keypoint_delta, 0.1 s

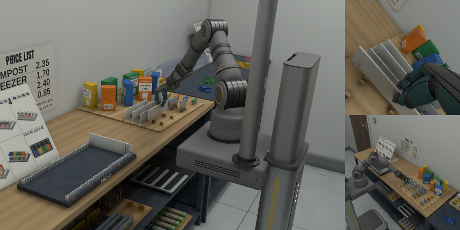R -13 672 1848, 3 100 7, -88 -1 48, 0, tips 11 31 105, 18 43 105, 2 42 103. Base. Camera 757, 2 36 93, 100 -6 0

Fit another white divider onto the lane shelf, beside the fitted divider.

R500493500504499498496499503t502512496i499494497m501495498 B500500500
